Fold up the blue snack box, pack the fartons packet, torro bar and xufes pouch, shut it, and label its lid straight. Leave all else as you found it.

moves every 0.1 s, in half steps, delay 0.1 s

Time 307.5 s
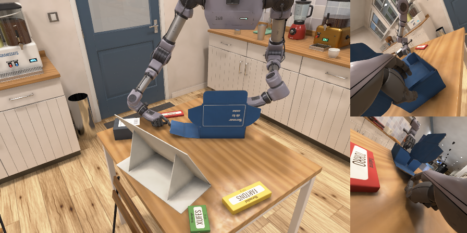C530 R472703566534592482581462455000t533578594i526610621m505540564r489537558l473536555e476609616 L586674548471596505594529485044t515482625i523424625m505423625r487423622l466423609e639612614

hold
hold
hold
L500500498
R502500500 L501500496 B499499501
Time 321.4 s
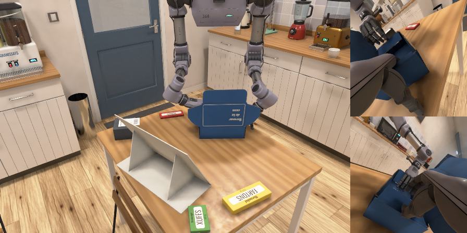C530 R531675552537593498593463494037t514525622i523578625m505578625r486579622l465579610e507620626 L586696551495600500600505494096t515512623i526394624m505393625r484394622l460398603e611620621

R492512500t495472499i500505500m500505500r500504500l499504500 Li500502500m500503501
R496498501497498497500t496470499i501507500m500508500r499507500l499506500
R497484503498498492500t497473500i500504500m500504500r500504500l499503500 Li500502500
R486484503498498490500t498476500i500505500m500505500r500504500l499504500 Li500504501
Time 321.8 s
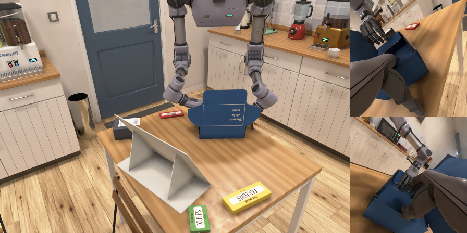C530 R531674552538593498592462495047t514520621i524582625m505582625r486582622l464583610e506620627 L586696551495600500600505494096t515512623i526395624m505394626r484394622l460398603e611620621

R482490502500498490500t500486499i501506500m500506500r499506500l499505499 Lm500500499
R475494500500500490500t501491499i501509500m500509500r499508500l498507498 Li499505502m500499499
R476494502500500490500t502497500i500504500m500504500r500504500l499503499 Li499506502m500498499
R476496502498500492500t501496501i500505500m500505500r500505500l499504499 Li499506502m500498500
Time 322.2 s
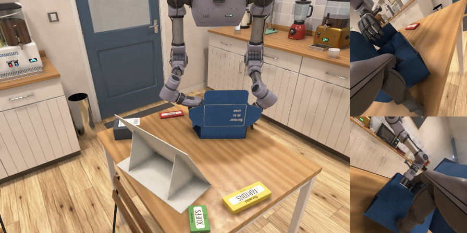C530 R528671552543590497590457496080t513494620i524589625m505589626r485589622l463589609e501620627 L586696551496600500600504494096t515512623i526398625m505396625r484394622l460398603e611620621

R480498501499500494500t502502503i501506500m500506500r499506500l499506498 Li499506502
R484500500499500496500t501500503i501509500m500510500r499510500l498507497
R484500500501500496500t501500503i500505501m500509500r499509500l499506497 Li500503500
R482500500501500494500i500505500l499504498 Li500501500
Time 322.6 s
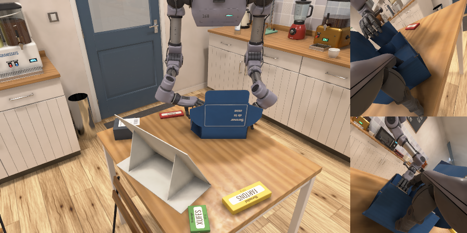C530 R524671552547588497588453496089t515493623i525597626m505597626r485597622l462595607e494620628 L586696551496600500600504494096t515512623i525403627m505394625r484394622l460398603e611620621

R484500502 Li500499499
R490500502 Li500499500
R496502501500500498500 Li500499500
Li500501500
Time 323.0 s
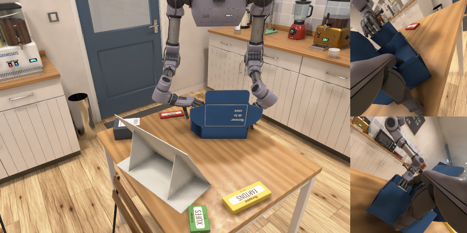C530 R521670553549587497587451496095t515492624i526601626m505602626r484603622l461598605e490619627 L586696551496600500600504494096t515512623i525403626m505394625r484394622l460398603e611620621

Li500499500
R496496501
R470478503500500502500 L500502500499500496500i500499500
R438462506501502504500 L500502500501500494500
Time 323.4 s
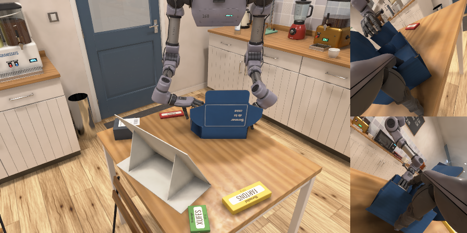C530 R521670553550586497586450496095t515492624i526602626m505602626r484603622l461598605e490619627 L586696551496600500600504494096t515512623i525401626m505394625r484394622l460398603e611620621

R412468509501502506500 L496502501501500494500i500500499
R408490509 L498502500501500494500
R417524507500500502500 L500504500
R437548504500502502500 Li500502501
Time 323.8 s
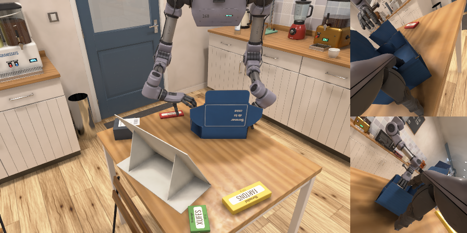C530 R505665554547588497588452495095t515492624i526602626m505602626r484603622l461598605e475616630 L586696551499600500600501493096t515512623i525401626m505394625r484394622l460398603e610620621

R480548501501502506500 Li500504502
R518532498500500508500 Li499505502
R544504496500500508500 Li500503501m500498501
R549484497499500506500 Li500501500
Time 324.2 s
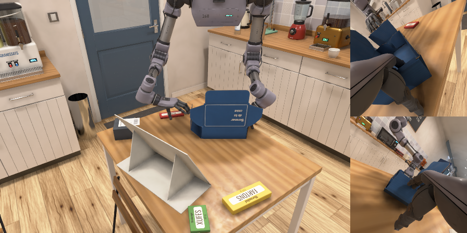C530 R499673554545589497589455494095t515492624i526602626m505602626r484603622l461598605e473616628 L586696551499600500600501493096t515512623i525402627m505395625r484394622l460398603e609620621

R553474498501500504500
R555476497 Li500500499
R538486497
Li500501500
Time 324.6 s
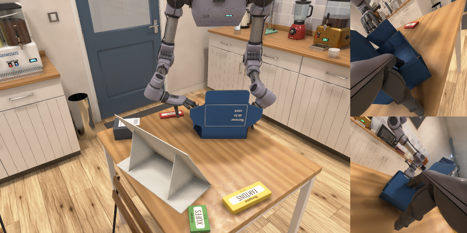C530 R510669554542591497590458494095t515492624i526602626m505602626r484603622l461598605e482618630 L586696551499600500600501493096t515512623i525402626m505394625r484394622l460398603e610620621

Li500500501m500499500
R498500500 Li500501501
R502502500500500498500t500502500i500499500m500499500l500498501 Li500503501
R510512500500500490500t500504500i500496500m500496500r500496499 Li500503500
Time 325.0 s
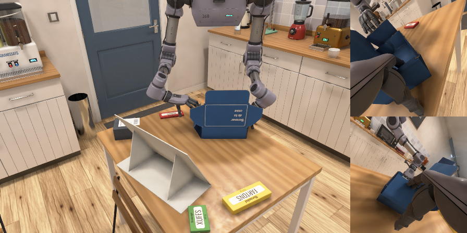C530 R512669554542591497590458494095t515492624i526602626m505602626r484603622l461598605e484618630 L586696551499600500600501493096t515512623i525400626m505394625r484394622l460398603e610620621

R520524497499500480500t500504500i500496500
R526530498498500474500t500503501i500499500m500499500r500496500 Li500501500
R530530495498500474500t500512502i500495501m500498500r500495500l501497501 Li500502501
R528526497498500482500t501523501i499489501m500494500r500495500l501496502 Li500503501
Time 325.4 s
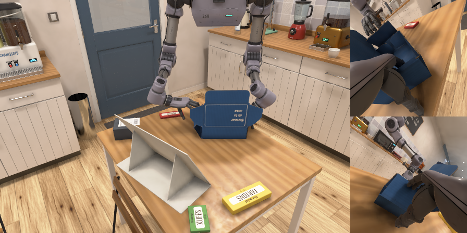C530 R516672553553585497585447495087t515496624i525598626m505599626r485599621l462596606e484618627 L586696551499600500600501493096t515512623i525402626m505394625r484394622l460398603e610620621

R528520497t501535498i499482501m500490500 Li500502501
R529514499499500496500t502531496i499484500m500490500r500498500 Li500501500
R528512497501500496500t501523494i499485498m500488499r500495500l501497501 Li500500499
R528512497500500500500t499478500i500504499m500496500r501493500l501494502 Li500499499
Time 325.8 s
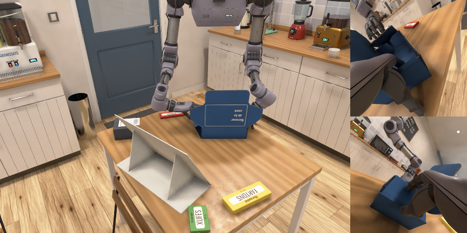C530 R522676553560580496580440495044t516527624i524582627m505590625r485594621l462592608e488619623 L586696551499600500600501493096t515512623i525403627m505394625r484394622l460398603e610620621

R526510498t499467501i501509499l501495501
R527510500501500504500t499467501i501512499 Li500502501
R526510498502500508500t500495500i500501499m500496500r501494500l501495500 Li500504502
R531514499501500520500t500504500i500498500m500497500r500496500l501498500
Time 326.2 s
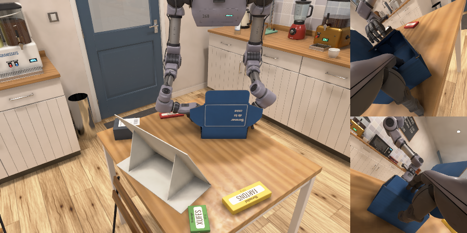C530 R528679552560580496580440495066t515505624i524586625m505586625r486587621l464586609e493619622 L586696551499600500600501493096t515512623i525401626m505393625r484394622l460398603e610620621

R531518499501500531500t500502500m500498500r500499500 Li500502500
R525518500502500534500t500502500i500497500m500499500r500499500l500499500 Li500500499
R512514499503500530500i500499500r500498500l500498500 Li500498499
R504508499500500518500t500508500i500497500m500498500r501494500l501495500 Li500495498
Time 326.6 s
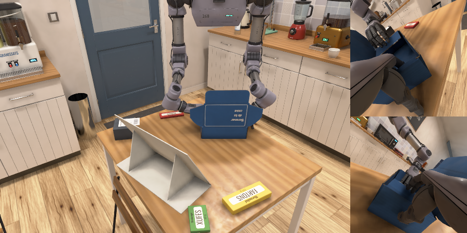C530 R533682552545589497589455495062t515507624i524584625m505583625r486584621l464584609e503620624 L586696551499600500600501493096t515512623i525404627m505394625r484394622l460398603e609620621

R500504500500500508500t500508500i500497500m500498500 Li501493498
R498502500 Li501492497
Rt500499500i500500501m500499500r500503500l499503500 Li501491497
Rt500498500i500500501 Li501492497
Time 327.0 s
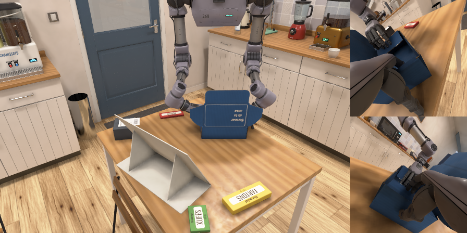C530 R533683552537593497593463494054t515513624i524582625m505583625r486578621l465579609e507620624 L586696551499600500600501493096t515512623i525401626m505393625r484394622l460398603e610620621

Rt500498500 Li501492497
Ri500500499 Li501493497
hold
Li501494498
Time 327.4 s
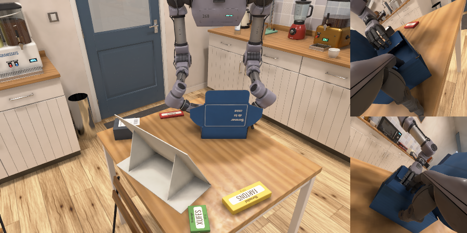C530 R533683552537593497593462494056t515511624i524582626m505583625r486582621l464583609e507620624 L586696551499600500600501493096t515512623i526395625m505393625r484394622l460398603e610620621

hold
R498510500t500501500m500499500r500497500l501497500
R494524501t500508500i500496500m500498500r500495500l501495500 Li500498499m500500501
R492528500500500502500 Li500501500
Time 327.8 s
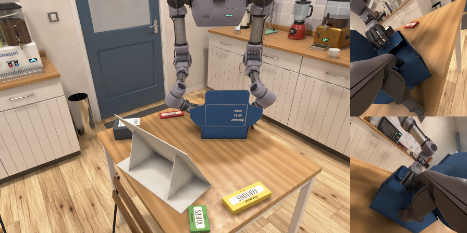C530 R533684552538593497592462494056t515511624i524583625m505583625r486582621l465582609e507620624 L586696551499600500600501493096t515512623i526391623m505393625r484394622l460398603e610620621

R492524500501500504500t500507499i500496500m500498500r500497500l501497500
R496518499499500506500t500505499i500495500m500497500r500499500l501497500 Li500501500
R496516501i500494500m500496500r500499500l501497500
R496512501501500506500t500504500l501497500
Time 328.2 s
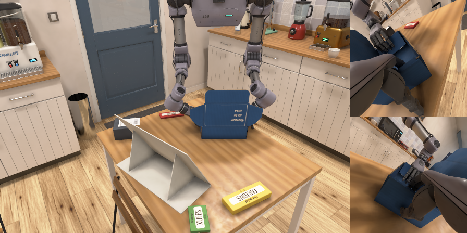C530 R532689552536593498593464494046t515519624i523580625m505581625r486578621l466577609e506620622 L586696551499600500600501493096t515512623i526394624m505394625r484394622l460398603e610620621

R494508501501500506500t500504500m500497500l501497500
R496506501501500506500t500505500i500495500m500497500r500499500
R494506501499500506500t500506500i500494500m500496500l501497500 Lm500499500
R494506501t501506499i499494500r500499500
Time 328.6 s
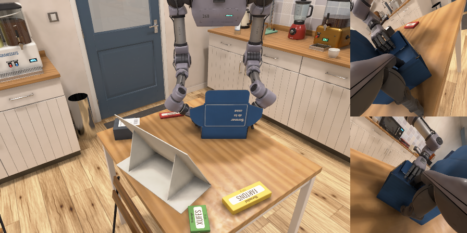C530 R531690552533595498594467494039t515523624i523576625m505577625r487577622l466573609e507620622 L586696551499600500600501493096t515512623i526396625m505394626r484394622l460398603e610620621

R494504501501500504500t501507498i499493499m500495499r500499500l501497500
R494504501501500506500t501508498i499492499m500495499r500498500l501497500 Li500496499
R494504501499500506500t500508498i499492498l501497500
R494504501499500506500t500507499i499492499m500496500r500498500
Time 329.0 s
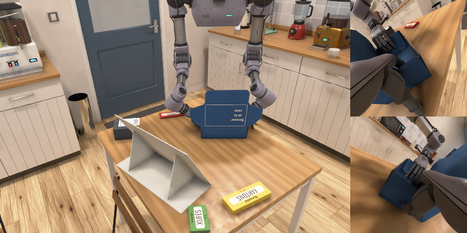C530 R530691552529596498595471494027t516529623i523571625m505572625r487576622l467570609e507620622 L586696551499600500600501493096t515512623i526395625m505393625r484394622l460398603e610620621

R494504499t500508499i500493499m500497500r500498500l501498500
R496504499501500504500t501508499i499492499m500496500r500498500l501497500
Rt501509497i499490498m500495499r500498500l500498500 Li500501501
Rt501510497i499488498m500494499r500498500 Li500502501m500500501
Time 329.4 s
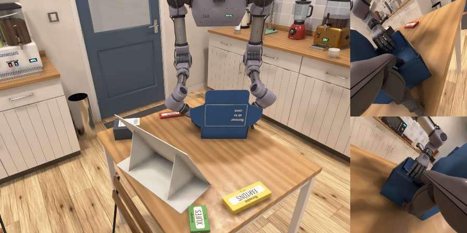C530 R529692552526596498596473494021t515534622i522569625m505570625r487574622l467568610e508620622 L586696551499600500600501493096t515512623i526391623m505393625r484394622l460398603e610620621

Rt501512496i499488497m500494498r500498500l500498500
Rt501513496i499488497m500494499r500497500l500498500 Li500502501m500501501
Rt501514495i499487496l500498500 Li500502501
Rt502516495m500493499r500497499l500497499
Ri499486497m500493498r500497499l500497499 Li500502501
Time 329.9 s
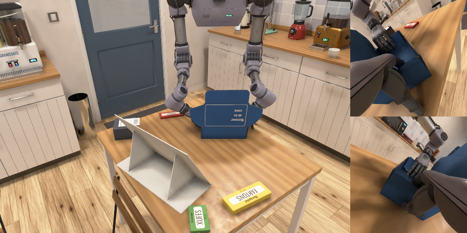C530 R529692552526597498596474494019t515534622i522567625m505568625r487570621l468567610e508619622 L586696551499600500600501493096t515512623i526393624m505393625r484394622l460398603e610620621

Rt502517494i499486496l500498500 Li500502501
R496504501500502498500t502519493i499485496m500493497l499499500
R494504499500502492500
R492504500499500488500t502521492i499484495m500492497l499497500 Lm500501500
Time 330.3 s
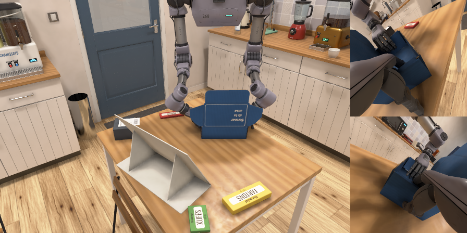C530 R529691552527596498596473494018t515534623i522567625m505568625r487568621l468567609e508620622 L586696551499600500600501493096t515512623i526395624m505393625r484394622l460398603e610620621

R492502500499500486500r500498500l499497500
R494502499499500486500t503522491i499482495m500490497l499497500
R494500499499500486500t503523490i499482494r500497500l499496499
R494500499498502484500t503524490i499481494m500490497l499496499
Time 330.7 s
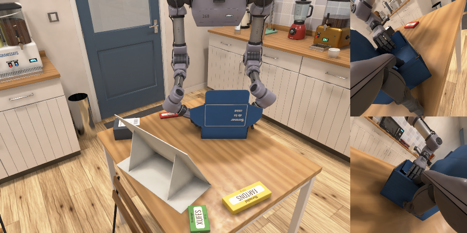C530 R529692552535594498593465494016t515536622i522566625m505567625r487568621l468568610e503620621 L586696551499600500600501493096t515512623i526396625m505394625r484394622l460398603e609620621

R494500499498502484500t503525489m500490496r500497499l499496499 Li500499500
R496498499499502488500r500497499l499497500
Rm500492497l499497500
R500498500499500494500t504525489r500498500l499497500
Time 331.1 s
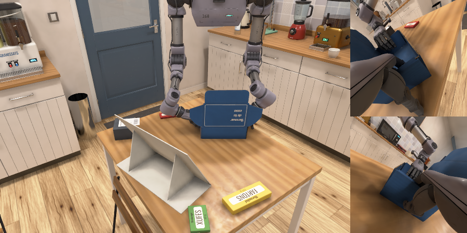C530 R528692552543590498590457494012t515536622i522563625m505564624r488566621l468568609e499620620 L586696551499600500600501494096t515512623i526395624m505393625r484394622l460398603e609620621

Rl499496500 Lm500502501
Rl499497500
Rr500498500l499497500
Rl499497500 Lm500503501
Rl499497500
Rr500498499l498497500
R500500500500502500500r500497499l498496500
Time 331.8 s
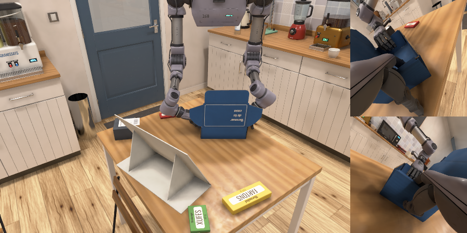C530 R528691552544590497590456495012t515536622i522563625m505563624r488564621l468568609e499620619 L586696551499600500600501494096t515512623i526394624m505393625r484394622l460398603e609620621

R502500500500502508500l498496500 Lm500503501
R504500499501502512500r500498500l498496500
R506502499501502514500l498497499 Lm500504502
R506504499502502516500l498497499
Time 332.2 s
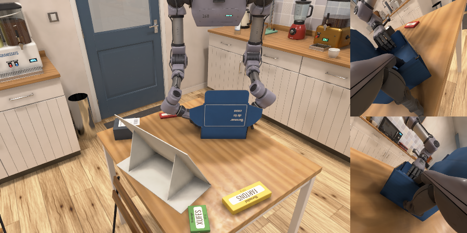C530 R528691552538593497592462495011t515537622i522562625m505563624r488564621l468566609e502620621 L586696551499600500600501494096t515512623i526394624m505393625r484394622l460398603e609620621

R508504500502500518500m500493497r500497499l498497500
R506510501502500516500l497499500 Lm500503501
R506522499i499486495l497499500
R504528501l497498500
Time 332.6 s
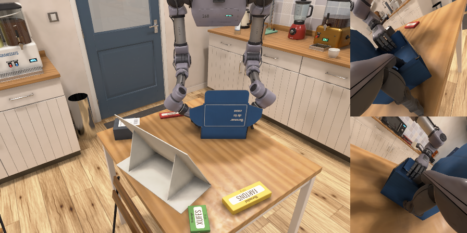C530 R528692552527596498596473494010t515536622i522562624m505562624r488563621l468564609e507620622 L585696551499600500600501494096t515512623i526394624m505394626r484394622l460398603e609620621

R504530501t503526488i499485495m500494498l500499500
R509530502 Lm500501500
R509528504i499486495m500495499r500498500l500499500
R511530504l500499500
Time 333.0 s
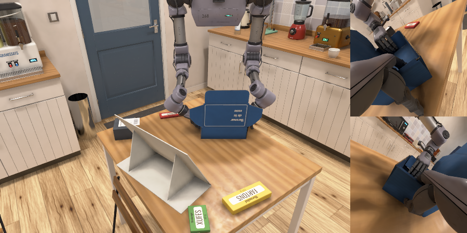C530 R527694552525597498597475495003t516542620i522560624m505561623r488562620l468566609e507619621 L585696551499600500600501494096t515512623i526394624m505396626r484394622l460398603e610620621

Rt502520491m500494498l500499500 Li500501500m500499501
R511524504 Lm500499501
R512520505
R511518504
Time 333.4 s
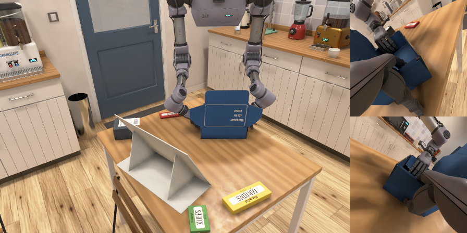C530 R527694552525597497597475496003t516543619i522560624m505561624r488562621l468567609e507619621 L585696551499600500600501494096t515512623i526395624m505395625r484394622l460398603e610620621

R511518504 Li500502500m500499500
Li500503501
Li500505501m500498500
Li499507502
L503502503t500497501i499505502m500503500r500503500l501502501
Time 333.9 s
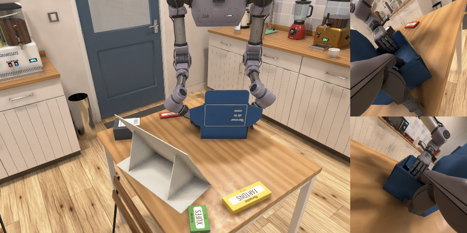C530 R527694552525597497597475495003t516543620i522560624m505561624r488562621l468567609e507620621 L585696551499600500600501494096t515512623i526397625m505395625r484394622l460398603e610620621

L502498501500500500500t500494501i500502500m500507500r501507500l501505503
L502494500500502502500t500490501m500510500r501510500l502507504
L505492497501502504500t500489500i500499499m500512500r501510499l501506503
L503490495501502504500t500495500i500498500m500505500r500504500
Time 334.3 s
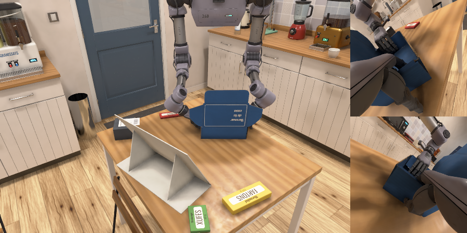C530 R528694551525597497597475495003t516543619i522561624m505561624r488562621l468566609e507620621 L585695551498600500600502493090t515506624i525401625m505401625r485400622l461402605e610620621

L503490497501500504500t500495500m500504500r500504500l499497498
L503490497501500506500t500492501i499508501m500502500r500503500l500501500
L503490497501500506500i499509501
L503490495499500506500l500502501
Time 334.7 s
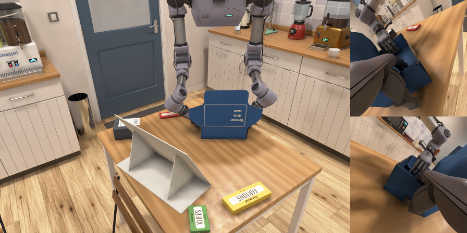C530 R528694551525597498597475495003t516543619i522561624m505561624r488561621l468566609e507619621 L585693550494600500600506493079t515498624i525400626m505408625r485407622l462405607e611620620

L503490497499500504500t500495500i500505500m500502500r500504500l500502501
L503492497501500504500t500495500i500505500m500503500r500501500
L501494498501500504500t500494500i500506500m500503500r500502500l500501500
L503496497501500506500t500492499i500507500m500504500r500502500
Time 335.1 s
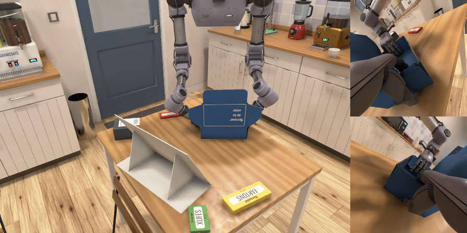C530 R528694551526597498596474494003t517543619i522561625m505561624r488561621l468565609e507619621 L584692549491600500599509492066t515490625i525408626m505410625r485409622l463409608e613620620

L504496499501500506500t500492499i499508500m500505500l500501500
L504496499501500504500t500491499i499509500m500506500r500502500
L504496499499500504500t500490499i499511500m500507500r500502500l499500500
L504496499499500506500t501488498i499511499m500506499r500503500
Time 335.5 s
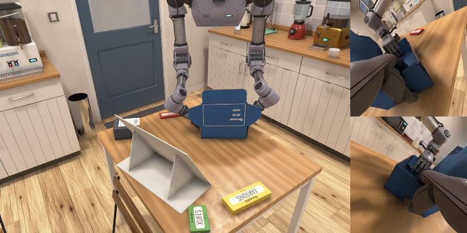C530 R528694551526597498596474494003t517544619i522561625m505561624r488561621l468565609e507619621 L584691549488599501599512492056t515484624i524412626m505415625r485410622l463413610e614620619

L502496500501500506500t501486497i499511499m500505499l499499500
L502496500502500508500t501485497i499511499m500505499r500503500
L504498499500500510500t501484497m500505499r500503500
L506498499500500510500t502482497
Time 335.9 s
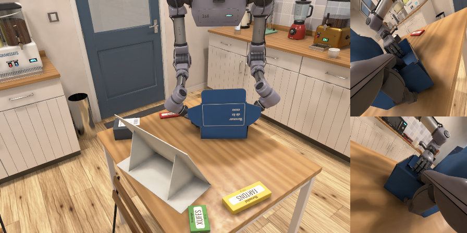C530 R528694551526596498596474494003t517544619i522562625m505561624r488561621l468565609e507619621 L584690549485599501599515492052t515484624i524415625m505418625r486412622l463412610e615620618

L508498498500500510500t502482497i499511499m500506499r500503500l500501500
L508496498500500510500t502481497i499512499
L508496498501500512500t502479496i499514499m500510498r500503500
L502500501501500512500t501478495i499510499m500509499r500503500l500501500
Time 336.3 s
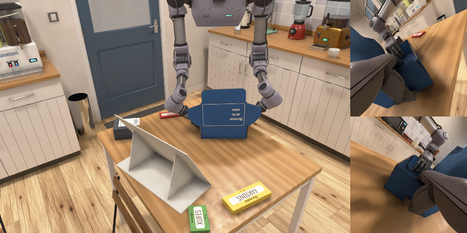C530 R528694551526596498596474494003t517544619i522561625m505561624r488561621l468565609e507619621 L585690548481598501598519492041t516478623i523423625m505422625r486415622l464413610e619620617

L502502501500500510500t501477494i499510499m500508499r500504500
L500500500500500510500t501476493i499509498m500507499
L500500500501500512500t502475492i499508498m500507499r500504500l500501500
L498500500501500514500t502475492m500506499r500504500
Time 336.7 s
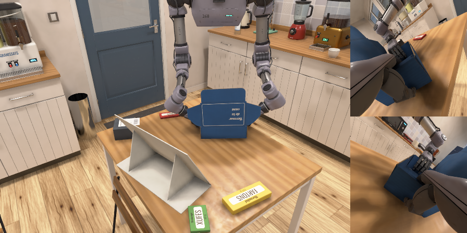C530 R528694551526596498596474494003t517544619i522561625m505561624r488561621l468565609e507619621 L586690548475597502596525492025t516472623i522433624m505431624r486419622l464414610e623619616

L498500500502500516500t502475491i500506499m500505499r500504499
L498500500502498516500t503473490i500505499m500504499r500504499l500502500
L498500500502498516500t503471489i500505499m500504499r500504499
L500500500502498516500t503469488i500505499m500504500r500504500l500504501
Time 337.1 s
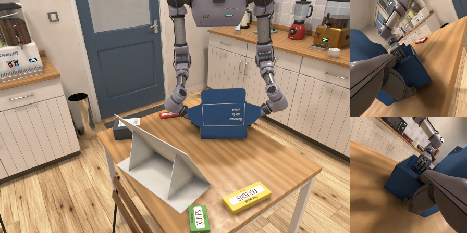C530 R528694551526596498596474494003t517544619i522562625m505561624r488561621l468565609e507619621 L587690548467594503594533492018t515471623i522438623m505437623r487423621l464414609e626619614

L502498500502498518500t503468487i500505499r500504500l500504501
L502498500502498518500l500505501
L504498499502496518500t504467486r500503500l500505501
L504498499502496516500m500502499r500503500l500504501
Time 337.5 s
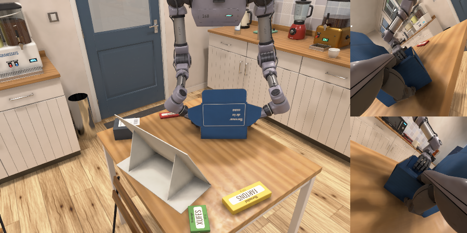C530 R528694551526597498596474494003t517544619i522562625m505561624r488561621l468565609e507619621 L587690548459591503591541491017t515471624i522440623m505439624r487428621l464414609e629618611

Li500504499r500503500l500504501
Lr500503500l500504501
Li500504499r500503500l500504501
Ll499504501
Lm500503498r500503500l499504501
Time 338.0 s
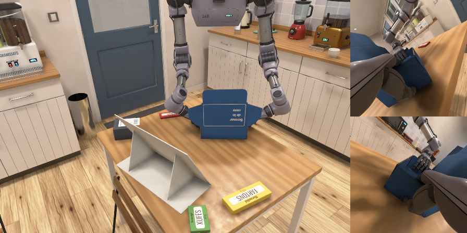C530 R528694551526597498596474494003t517544619i522562625m505561624r488561621l468565609e507619621 L587691548456590503590544491018t515471624i522439623m505438624r487433621l464414609e629618610

Li500504499r500503500l499504501
Ll499504501
Lr500503500l499504501
R503514505 Ll499504501
R503512503 L504500499504500507500r500503500l499504501
R502508501 L506504501503504505500i500503499l499504501
R502506501r500497499 L506506501501504506500i500503499l499504501
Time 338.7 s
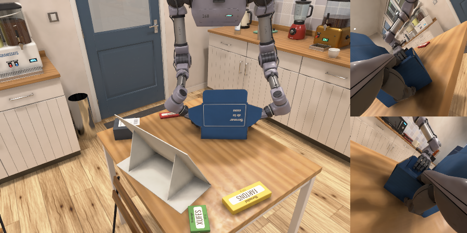C530 R528694551526597498596474494003t517544619i522562625m505561624r488561621l468565609e507619620 L588691548457590504590543490017t515471624i522439623m505439623r488437621l464414609e629618610

R502504500500500500500 L506508501501504504500r500503499l499504501
L504508501503504503500t503467486i500507499m500506499l498503500
L504504501t501484495i500504499m500503499r500501500l499501500
L502502501501502506500t500502500i500501500m500499500r500499500l500499500
